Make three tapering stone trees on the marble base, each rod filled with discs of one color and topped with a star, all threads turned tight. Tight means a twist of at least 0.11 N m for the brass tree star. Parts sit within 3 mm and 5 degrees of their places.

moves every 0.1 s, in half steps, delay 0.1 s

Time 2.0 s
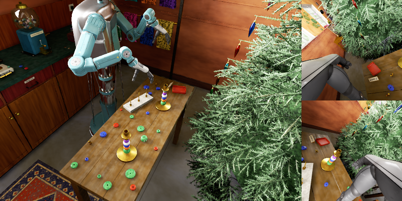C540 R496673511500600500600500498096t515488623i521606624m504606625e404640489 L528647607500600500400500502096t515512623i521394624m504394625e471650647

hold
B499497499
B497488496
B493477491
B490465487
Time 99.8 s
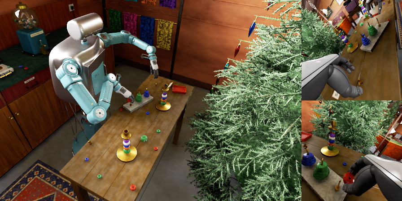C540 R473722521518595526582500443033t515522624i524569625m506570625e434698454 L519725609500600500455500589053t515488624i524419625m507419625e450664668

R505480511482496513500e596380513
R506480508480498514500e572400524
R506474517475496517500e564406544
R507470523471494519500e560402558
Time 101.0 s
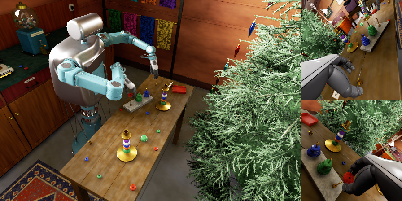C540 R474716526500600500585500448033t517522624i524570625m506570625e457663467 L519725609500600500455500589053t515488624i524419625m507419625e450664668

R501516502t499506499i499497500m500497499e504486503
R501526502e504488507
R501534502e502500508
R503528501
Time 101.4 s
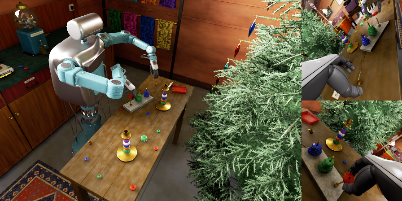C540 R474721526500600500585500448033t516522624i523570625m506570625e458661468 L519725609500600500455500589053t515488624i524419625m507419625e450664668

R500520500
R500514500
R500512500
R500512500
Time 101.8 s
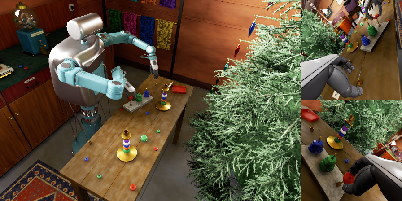C540 R474725526500600500585500448033t516522624i523570625m506570625e458663468 L519725609500600500455500589053t515488624i524419625m507419625e450664668

R500514500
R500510500
hold
hold
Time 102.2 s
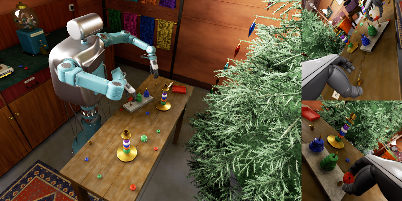C540 R474727526500600500585500448033t516522624i523570625m506570625e457665468 L519725609500600500455500589053t515488624i524419625m507419625e450664668

R500508500
R500522500
R500538500
R500548500
R500542500
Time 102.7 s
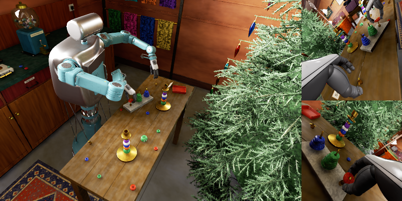C540 R474734526500600500585500448033t515522624i523570625m506570625e457669469 L519725609500600500455500589053t515488624i524419625m507419625e450664668

R500528500
R500514500e500500504
R500506500
hold
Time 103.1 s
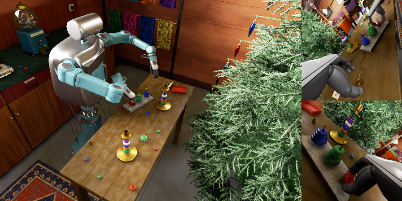C540 R474738526500600500585500448033t515522624i523570625m506570625e456670470 L519724609500600500455500589053t515488624i524419625m507419625e450664668

R500502500
hold
hold
hold
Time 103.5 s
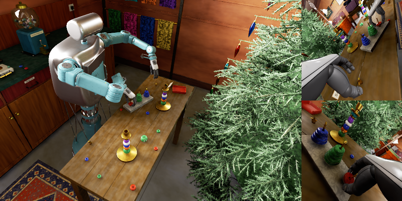C540 R474738526500600500585500448033t515522624i523570625m506570625e456670470 L519725609500600500455500589053t515488624i524419625m507419625e450664668

R500498500t500503500i500499500m500498500 L502502490500506500500
Rt500499500i500499500m500499500 L505502475500512500500
Ri500501500m500501500 L513504449500522500500
R500498500t500499500i500502500m500502500 L516508425500532500500
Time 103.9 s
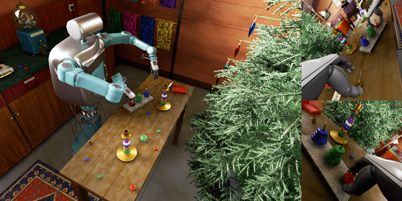C540 R474738526500600500585500448035t515520624i524570625m506570626e456670470 L520725602500600500466500594053t515488624i524419625m507419625e454666665

R500496500t500498500i500503500m500503500 L517510400500540500500
R500494500t500497500i500503500m500503500 L514512384500542500500
R499486498t500492500i500509500m500509500 L508512376500538500500
R499472498t500491500i500511500m500511500 L500514373500532500500e557520412
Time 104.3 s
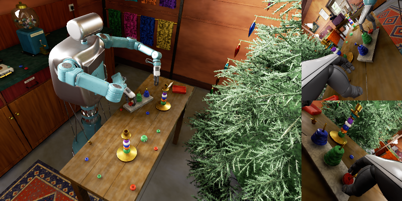C540 R474736526500600500585500448046t515515624i524577626m506577626e456669469 L523728577500600500494500600053t515488624i524419625m507419625e468673648

R500444500t500493500 L491512373499520498500e547512419
R503420496 L480512374499510498500
R511408472498502501500e503434470 L475512376500498500500
R524414444498504501500e492426444 L470514376500490500500
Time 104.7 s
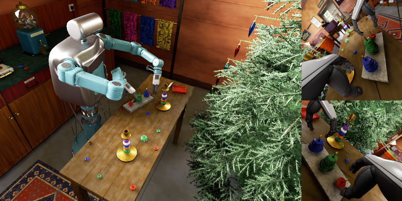C540 R476719523500600500585500447058t515510624i524583626m506583626e457660466 L519731551499600500499500600053t515488624i524419625m507419625e476676631

R537444413500504500500e474444415 L470512376499478498500
R545480388500504500500e456470397 L468512377499468498500
R551498377500506500500e444482396 L468512382500458500500
R550500375500506500500e438486406 L471512387500450500500
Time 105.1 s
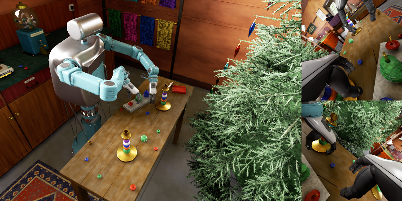C540 R484714503500600500583500445058t515510624i524583626m506583626e449652446 L513733528500600501479499598053t515488624i524419625m507419625e480678617

R551500377500506500500e437486417 L474514403497452499500
R551500377500506500500 L481518425497460499500
R551500377499506498500 L490522458497476499500
R551500377499506498500 L496522484500490500500
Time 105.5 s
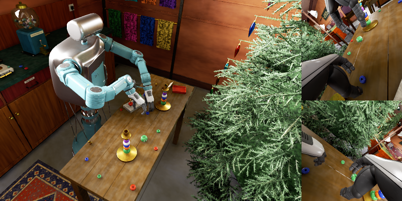C540 R496714473500600500581500441058t515510624i524583626m506583626e436650431 L509737512500600500453500588053t515488624i524419625m507419625e479682604

R549500378500506500500e453496463 L499516498
R549500378500508500500e462494472 L500510500
R548500376e470498479
R545500375499506498500e477502485
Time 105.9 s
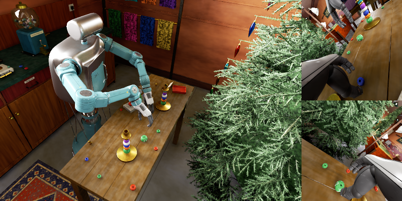C540 R505714450500600501578501438058t515510624i524583626m506583626e427650424 L509739512500600500452500588053t515488624i524419625m507419625e479683603

R538498374499506498500e480502487
R528500372499506498500e481502489
R514500370497508499500
R501500370500508500500
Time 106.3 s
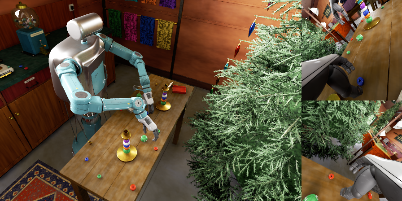C540 R512714423500600500575500434058t515510624i524583626m506583626e423650422 L509739512500600500452500588053t515488624i524419625m507419625e479682603

R484500369500506500500
R472500371499506498500
R457500376499506498500e462500481 L500500500
R445500380500506500500
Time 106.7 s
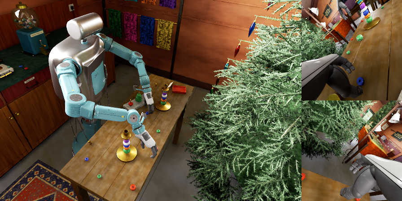C540 R505714393500600501572500430058t515510624i524583626m506583626e417651418 L509739512500600500452500588053t515488624i524419625m507419625e479683603

R440502383
R440514387498504501500
R449548405497504499500
R463582429499504498500
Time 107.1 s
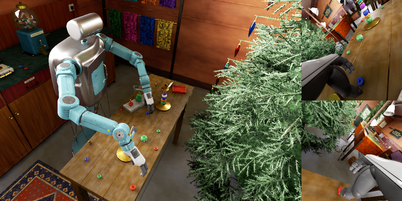C540 R493721371500600500570500428058t515510624i524583626m506583626e410654416 L509739512500600500452500588053t515488624i524419625m507419625e479683603

R478596460
R493590486
R499566498
R501538502
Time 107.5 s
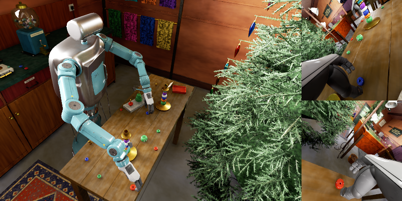C540 R491737368500600500569500428058t515510624i524583626m506583626e415663419 L509739512500600500452500588053t515488624i524419625m507419625e479683603

R501518502
R500508500
R502504499
hold
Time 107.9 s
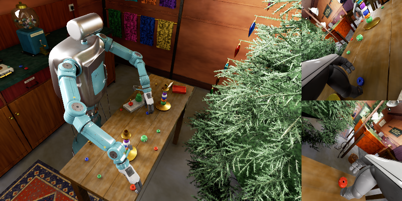C540 R491739368500600500569500428058t515510624i524583626m506583626e416665419 L509739512500600500452500588053t515488624i524419625m507419625e479683603

hold
hold
R498506501t500507500i500495500m500494500 L500508500t500493500i500506500m500506500
R498516501t500512500i500489500m500488500e508500503 L499516503t500487500i500511500m500511500
R499528503t500513500i500488500m500487500e512508507 L499528503t500487500i500512500m500512500
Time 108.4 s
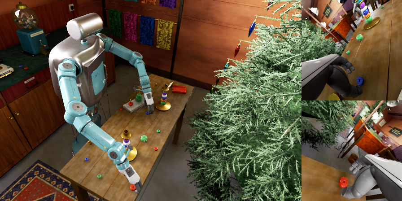C540 R491742368500600500569500428043t515518625i524576626m506576626e416665420 L508742512500600500452500588038t515480625i524427625m507426625e478683603

R501534502t500511500i500488500m500487500 L499534503t500489500i499512500m500512500
R498532501t500509500i500494500m500494500 L498530501t500499500i499501500m500502500
R500522500t500503500i500494500m500495500 L500522500t500496499i499503499m500503499
R500510500t500499500i500499500 Lt500499500i500503500m500503500
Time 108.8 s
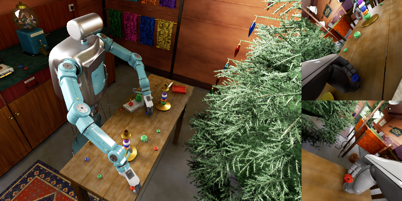C540 R491746368501600500569500428027t515525625i524567626m506567626e419669422 L508747512500600500452500588026t515474624i523433625m507433625e477686602

Rt500503499i500498500m500496499 Lt500496500m500505500
Rt500506498i500498499m500496498 Lt500496500i500504500m500504500
Ri500497499 L500506500t500497500i500501500m500501500
Rt500507499i500497499m500496499 Lt500494498i500502499m500502499
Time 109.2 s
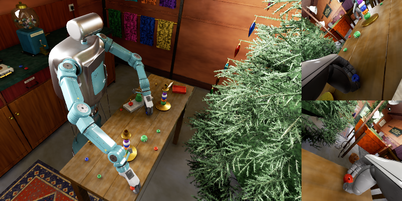C540 R491747368501600500569500428026t515525624i524566625m506566625e419669422 L508747512500600500452500588022t515474625i523437625m507437625e477686602

Lt500492498i500503499m500503499
L500504500
R500502500
hold
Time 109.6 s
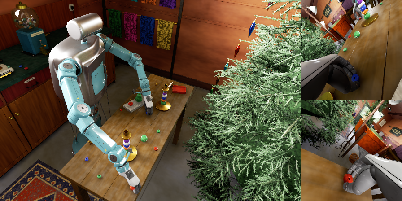C540 R491747368500600500569500428025t515525624i524566625m506566626e419669422 L508747512500600500452500588019t515472624i524438625m507437625e477686602

hold
hold
L502500499
L500492500
L501478502
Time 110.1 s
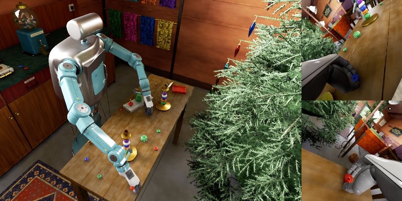C540 R491747368500600500569500428025t515525624i524566625m506566626e419669422 L508746512500600500452500588019t515471624i524438625m507437625e477686602

L501454511
L499434525
L497430557
L496432587
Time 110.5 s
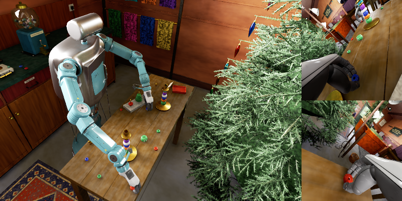C540 R491747368501600500569500428025t515525625i524566625m506566626e419668422 L508734518500600500452500588019t515471624i524438625m507437625e479681610

L495434603e498462604
L494434606e491456605
L493436604e483456602
L492438602
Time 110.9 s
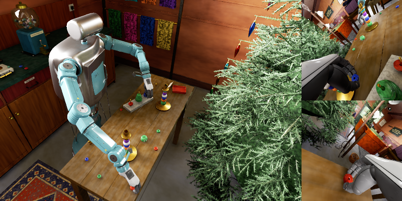C540 R491747368500600500569500428025t515525624i524566625m506566626e419669422 L506719543501600500452501588019t515471624i524438625m507437625e477673632

L493446590
L496456573
Rt501507499 L497478548
L499496525t502494499m499503499
